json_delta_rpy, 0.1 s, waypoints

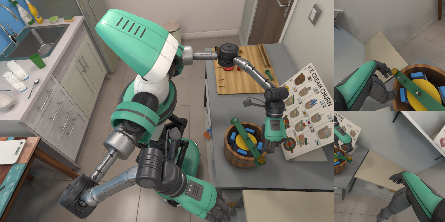R 348 -415 430, 0 0 -100, 100 -1 0, 96, tips 15 -12 123, 21 106 124, 4 106 125, -13 107 122, -28 104 102. L 544 -76 213, 1 0 -100, -23 97 -1, 42, tips 15 -19 124, 24 -75 125, 6 -75 125, -10 -41 66, -21 -39 59. Base. Camera 368 -541 1004, -29 53 -80, 94 32 -13

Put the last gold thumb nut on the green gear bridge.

{"right": {"position": {"x": 0.1, "y": 1.1, "z": -0.1}, "rotation": {"roll": -0.2, "pitch": 0.1, "yaw": 0.5}, "thumb": {"thumb_x": 0.0, "thumb_y": 0.1, "thumb_z": 0.0}}, "left": {"position": {"x": -5.2, "y": 58.2, "z": -8.3}, "rotation": {"roll": -0.2, "pitch": 0.7, "yaw": 10.0}, "grip": 0.44, "thumb": {"thumb_x": 0.1, "thumb_y": 0.3, "thumb_z": 0.0}, "index": {"index_x": 0.0, "index_y": -0.1, "index_z": 0.0}, "middle": {"middle_x": 0.0, "middle_y": -0.1, "middle_z": 0.0}, "ring": {"ring_x": 0.0, "ring_y": 0.0, "ring_z": -0.4}, "little": {"little_x": 0.5, "little_y": -0.3, "little_z": -0.9}}, "base": {"forward": 0.1, "left": -0.2, "turn_left": 0.0}}
